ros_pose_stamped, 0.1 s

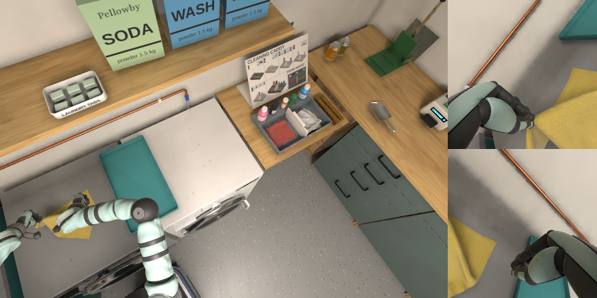R 602 -122 138, 2 0 -100, 96 -28 2, 0, tips 12 36 104, 18 42 105, 4 41 105. L 657 64 138, 2 -1 -100, -96 28 -2, 0, tips 12 -35 105, 19 -40 105, 3 -40 105. Base. Camera 116 -453 1234, 28 -27 -92, -60 -80 4
right_pose: {position: {x: 0.6022, y: -0.1215, z: 0.1382}, orientation: {x: 0.800, y: 0.600, z: 0.008, w: 0.007}}
right_gripper: {position: 0.0000}
right_thumb: {thumb_x: 0.0120, thumb_y: 0.0357, thumb_z: 0.1038}
right_index: {index_x: 0.0181, index_y: 0.0425, index_z: 0.1053}
right_middle: {middle_x: 0.0037, middle_y: 0.0409, middle_z: 0.1050}
left_pose: {position: {x: 0.6571, y: 0.0639, z: 0.1377}, orientation: {x: -0.600, y: 0.800, z: -0.010, w: 0.004}}
left_gripper: {position: 0.0000}
left_thumb: {thumb_x: 0.0122, thumb_y: -0.0352, thumb_z: 0.1048}
left_index: {index_x: 0.0186, index_y: -0.0396, index_z: 0.1046}
left_middle: {middle_x: 0.0030, middle_y: -0.0397, middle_z: 0.1053}
base: {forward: 0.0000, left: 0.0000, turn_left: 0.000}

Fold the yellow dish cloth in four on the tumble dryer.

right_pose: {position: {x: 0.6030, y: -0.1167, z: 0.1296}, orientation: {x: 0.800, y: 0.600, z: 0.008, w: 0.007}}
right_thumb: {thumb_x: 0.0129, thumb_y: 0.0394, thumb_z: 0.1025}
right_index: {index_x: 0.0181, index_y: 0.0405, index_z: 0.1053}
right_middle: {middle_x: 0.0037, middle_y: 0.0408, middle_z: 0.1050}
left_pose: {position: {x: 0.6570, y: 0.0639, z: 0.1376}, orientation: {x: -0.600, y: 0.800, z: -0.010, w: 0.004}}
left_thumb: {thumb_x: 0.0132, thumb_y: -0.0462, thumb_z: 0.1006}
left_index: {index_x: 0.0171, index_y: -0.0332, index_z: 0.1018}
left_middle: {middle_x: 0.0034, middle_y: -0.0355, middle_z: 0.1030}
base: {forward: 0.0001, left: 0.0001, turn_left: 0.000}
